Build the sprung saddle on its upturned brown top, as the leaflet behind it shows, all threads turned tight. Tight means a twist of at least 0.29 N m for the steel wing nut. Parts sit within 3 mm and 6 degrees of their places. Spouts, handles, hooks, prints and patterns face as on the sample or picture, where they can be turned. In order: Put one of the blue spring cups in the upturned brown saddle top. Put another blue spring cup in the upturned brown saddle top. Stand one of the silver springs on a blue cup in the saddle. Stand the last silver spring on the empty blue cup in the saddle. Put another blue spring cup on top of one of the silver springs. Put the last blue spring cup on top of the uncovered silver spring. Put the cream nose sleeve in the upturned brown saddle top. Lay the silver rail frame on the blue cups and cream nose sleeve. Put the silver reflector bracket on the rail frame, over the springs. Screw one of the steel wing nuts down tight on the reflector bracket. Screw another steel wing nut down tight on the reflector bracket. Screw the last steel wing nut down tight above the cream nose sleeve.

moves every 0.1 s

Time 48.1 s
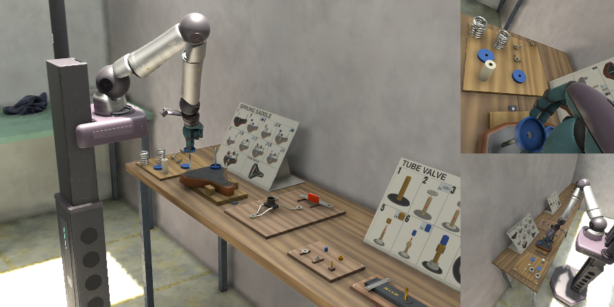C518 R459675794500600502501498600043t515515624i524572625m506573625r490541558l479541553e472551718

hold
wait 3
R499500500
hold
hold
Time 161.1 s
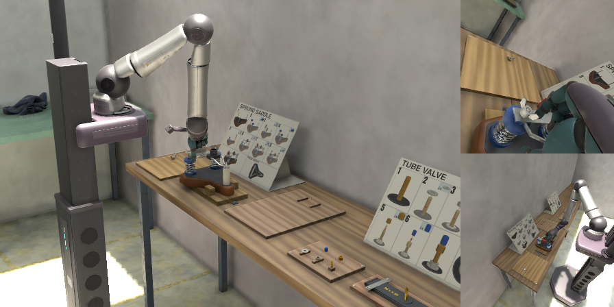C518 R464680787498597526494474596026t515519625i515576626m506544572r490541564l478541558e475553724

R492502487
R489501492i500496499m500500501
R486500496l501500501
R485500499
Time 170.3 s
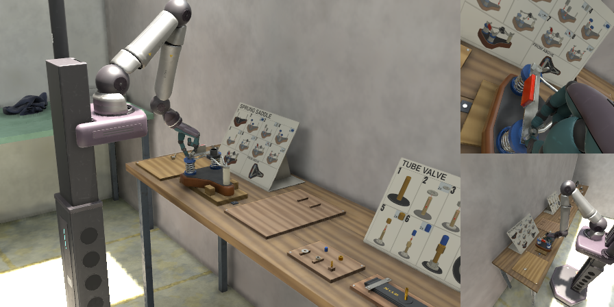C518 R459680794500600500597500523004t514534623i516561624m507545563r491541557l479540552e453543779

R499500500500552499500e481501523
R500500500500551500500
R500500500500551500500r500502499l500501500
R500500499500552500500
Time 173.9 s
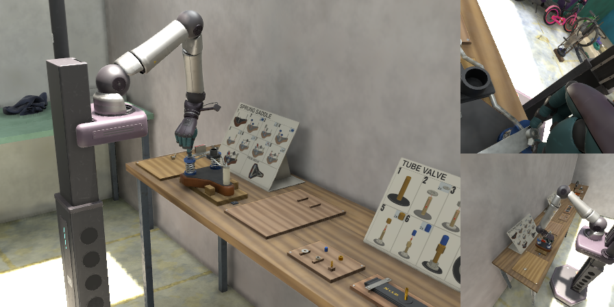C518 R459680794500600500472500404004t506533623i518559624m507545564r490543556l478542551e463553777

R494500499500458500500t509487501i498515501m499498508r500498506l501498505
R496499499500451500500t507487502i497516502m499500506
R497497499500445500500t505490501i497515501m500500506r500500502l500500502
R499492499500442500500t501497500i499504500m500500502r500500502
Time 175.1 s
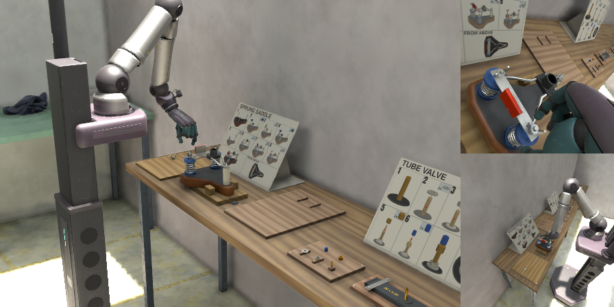C518 R455671803500600500588500453025t515519624i515574626m506544574r490541566l479539560e445538783

R481509559500504500500
R481512560500504500500
R481513560501504500500
R481515559501504500500
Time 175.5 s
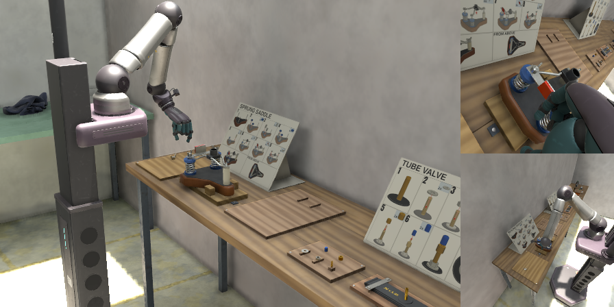C518 R449675824500600499586500449025t515519624i515574626m506544574r490541566l479539560e443548794

R482516559501504500500
R482518559500504500500
R482519559500504500500
R482522558501504500500
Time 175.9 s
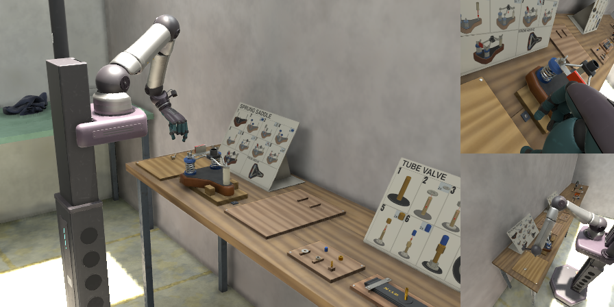C518 R443681844500600499584500445025t515519624i515574626m506544574r490541566l479539560e439561805

R482524557501504500500
R483527555501503500500
R483529553501503500500
R485534547501503500500
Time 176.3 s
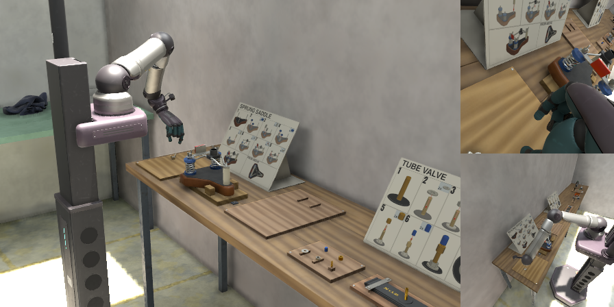C518 R437690864499600499581500441025t515519624i515574626m506544574r490541566l479539560e431579815

R488536538501503499500
R493535524501503499500
R497529511
R499519503
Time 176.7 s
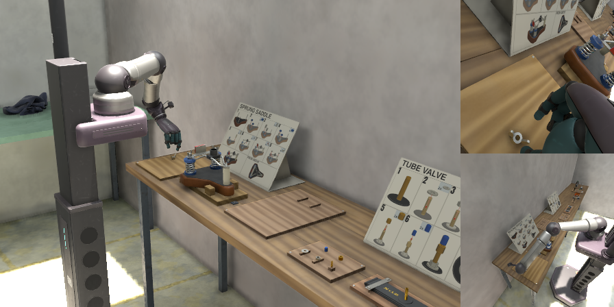C518 R434702874500600499579500439025t515519624i515574626m506544574r490541566l479539560e423597820

hold
hold
hold
hold
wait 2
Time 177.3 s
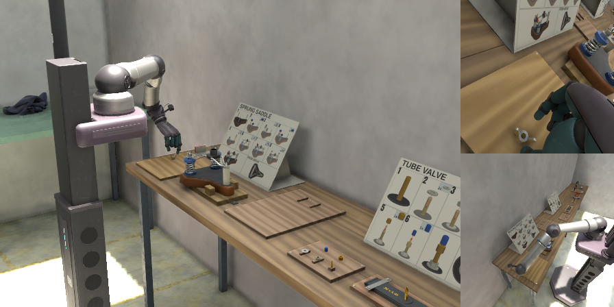C518 R434704875500600500579500439025t515519624i515574626m506544574r490541566l479539560e423599820

R500498498
hold
hold
hold
R499503499t500504500i500494500
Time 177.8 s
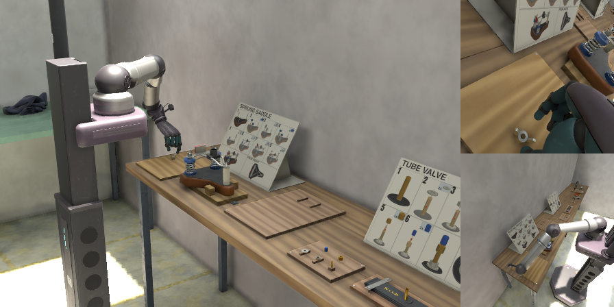C518 R434704875500600500579500439024t515520624i515574626m506544574r490541566l479539560e423599820

R499507498500499500500
R499511498t500504500i500494500
R500512498t500504500i500494500
R500513499i500494500
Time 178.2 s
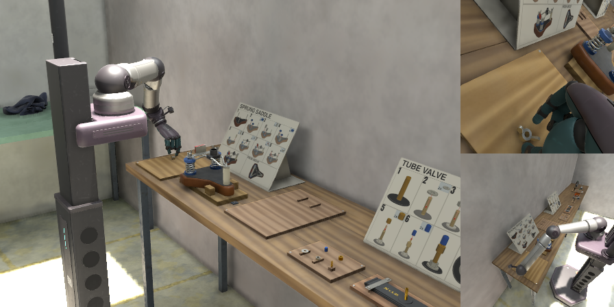C518 R434707874500600500579500439017t515524624i515567626m506544574r490541566l479539560e422601820

R500512498t500503500i500494500
R499510499t500504500i501494500
R500507498t500504500i501494500
R500504499t500504500i501494500
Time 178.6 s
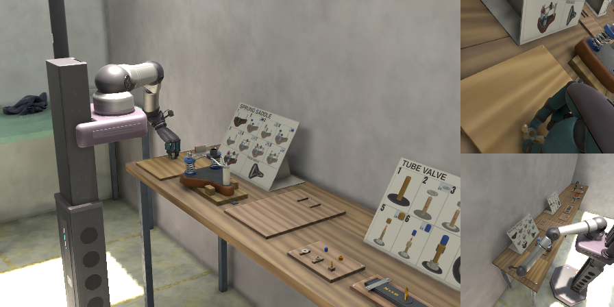C518 R434711874500600500579500439008t515529624i516559626m506544574r490541566l479539560e421605820

R500501499t500504500i501494500
Rt500501500i500497499
Rt500504499i500495498m500500498r500500498l500501498
Rm500500497r500500497l500500497
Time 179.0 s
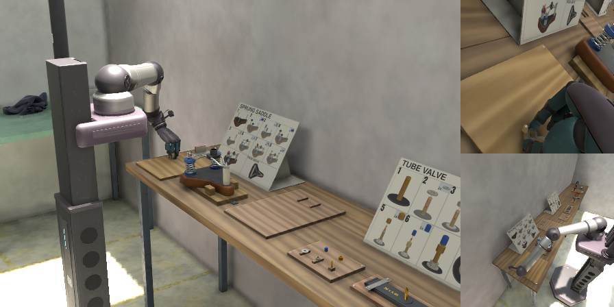C518 R434711875500600500579500439007t515529624i516557626m506544573r490541565l479539559e421606820

Rt501507499i501493499m500500497
Rm500500497r500500497l500500498
hold
R500493498500498500500t500506499i501493498m500500497r500501498l500501498e498491501
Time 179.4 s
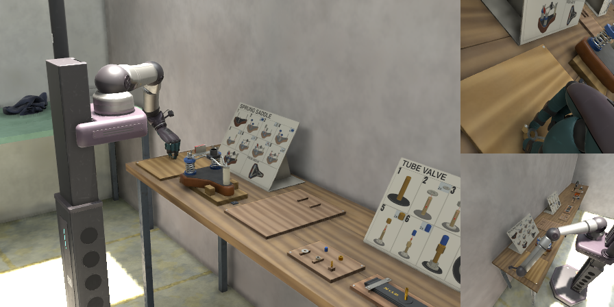C518 R434711875500600500579500439006t515529625i516557627m506544570r490540562l479539556e421606820

R501482497500494500500
R504468491500486500500
R510457482500478500500
R516453471500470500500
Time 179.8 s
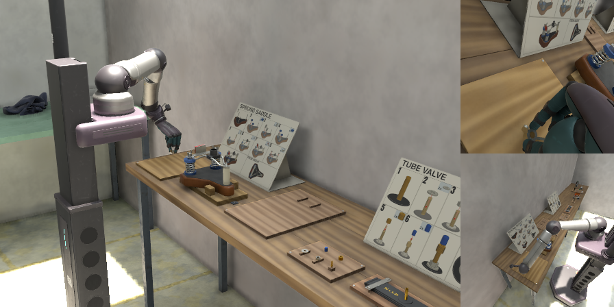C518 R435703873500600500587500450006t515529625i516556626m506544568r490541561l478540555e424593819

R523453460500465500500
R527455450500461500500
R531458441499458500500
R533461435499456500500
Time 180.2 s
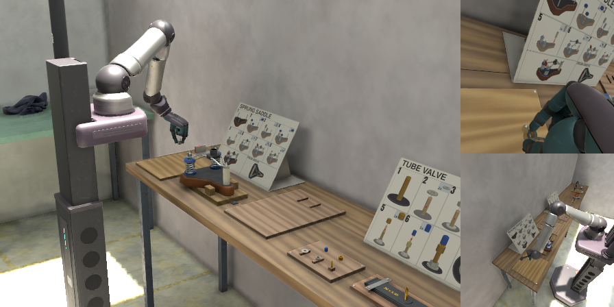C518 R445686856500600501600500498006t515529625i516556626m506544568r490541561l478540555e434565809

R535465432499455500500
R535469430499455500500
R534473431499456500500
R532477434499458501500
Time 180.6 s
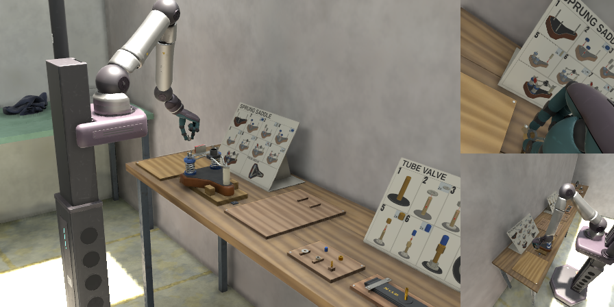C518 R458676834501600500588499548006t515529625i516556626m506544568r490541561l478540555e441543791

R530480438499460501500
R529482442500463501500
R528484446500465500500
R526485450501467500500
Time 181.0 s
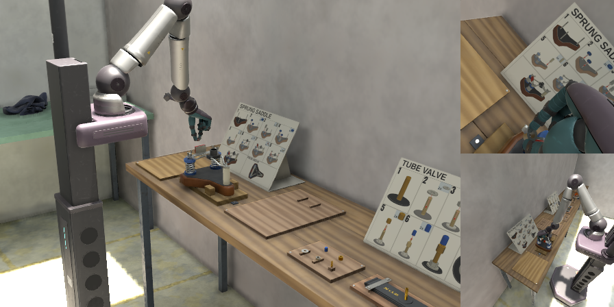C518 R468670814500600499559501580006t515529625i516556626m506544568r490541561l478540555e455535765

R525488454501469500500
R524489456501471500500
R525491457501472500500
R525491456501472500500
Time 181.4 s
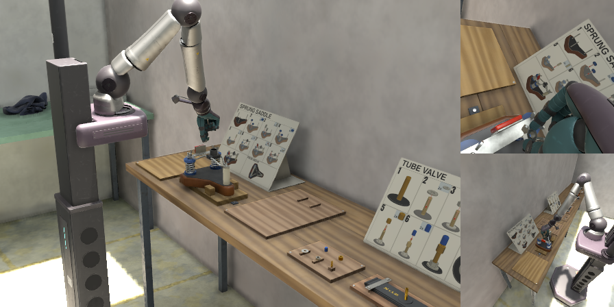C518 R475667800499600500529501596006t515529625i516556626m506544568r490541561l478540555e464538732

R527492455500472499500
R530492451500470499500e499561390
R535494442501465500500e491570401
R536498437501461501500
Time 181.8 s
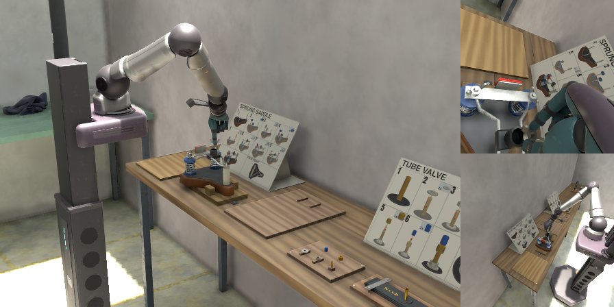C518 R486665783500600499492501600006t515529625i516556626m506544568r490541561l478540555e466556695

R534506437501460501500
R527515449501465501500
R516523468500475501500
R507524485500485501500
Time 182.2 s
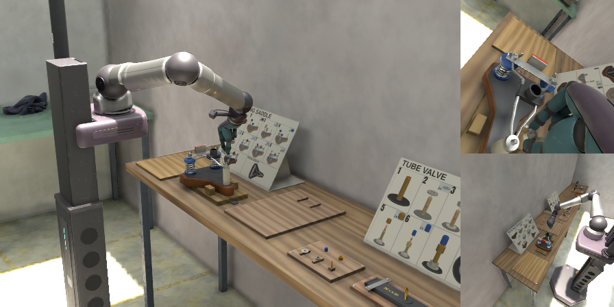C518 R495668767500600501458499591006t515529625i516556626m506544568r490541561l478540555e464576680

R500516496499493500500
hold
hold
R498500500
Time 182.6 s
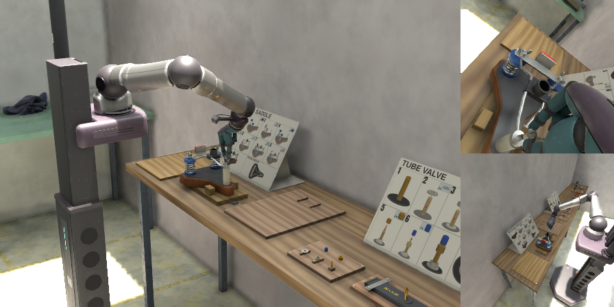C518 R495673766500600500452500588006t515529625i516556626m506544568r490541561l478540555e466579681

hold
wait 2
R498499501
R498499502
hold
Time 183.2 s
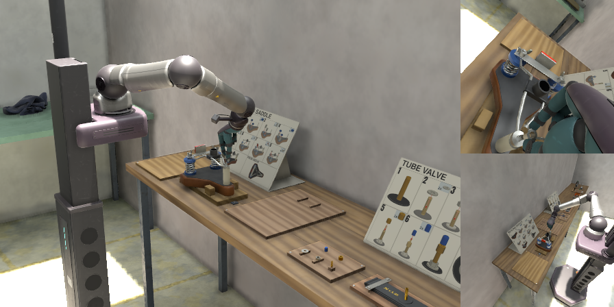C518 R495673766500600500452500588006t515529625i516556626m506544568r490541561l478540555e466579682

hold
hold
R498503500500500501500
R498507500499500502500
R498510500
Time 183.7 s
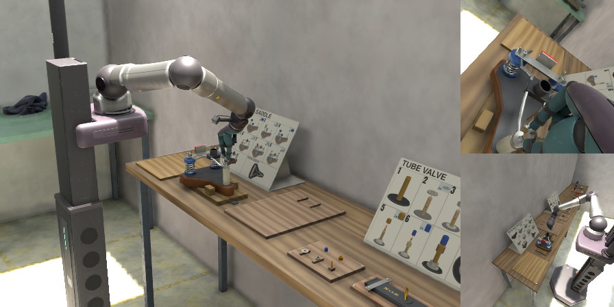C518 R495674766498600500452500588006t515529625i516556626m506544568r490541561l478540555e467579682

R499510501
R499508500
R499507500
R498506500
